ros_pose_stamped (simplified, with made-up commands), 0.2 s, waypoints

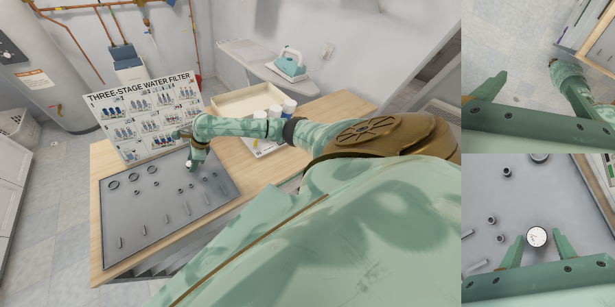R 472 -177 42, 20 37 -91, 88 -48 -1, 52. L 318 466 334, 0 0 -100, 0 -100 0, 110. Base. Head -43 52. Camera 98 -51 575, 44 -42 -79, -69 -73 0
right_pose: {position: {x: 0.4716, y: -0.1773, z: 0.0416}, orientation: {x: -0.841, y: -0.496, z: -0.184, w: 0.113}}
right_gripper: {position: 0.0523}
left_pose: {position: {x: 0.3177, y: 0.4662, z: 0.3339}, orientation: {x: -1.000, y: 0.000, z: 0.000, w: 0.000}}
left_gripper: {position: 0.1100}
base: {forward: 0.0000, left: 0.0000, turn_left: 0.000}
head: {pan: -0.757, tilt: 0.914}

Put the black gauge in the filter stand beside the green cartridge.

right_pose: {position: {x: 0.4716, y: -0.1773, z: 0.0396}, orientation: {x: -0.843, y: -0.493, z: -0.185, w: 0.111}}
left_pose: {position: {x: 0.3176, y: 0.4664, z: 0.3338}, orientation: {x: -1.000, y: 0.000, z: 0.000, w: 0.000}}
base: {forward: -0.0002, left: 0.0000, turn_left: -0.001}
head: {pan: -0.741, tilt: 0.915}
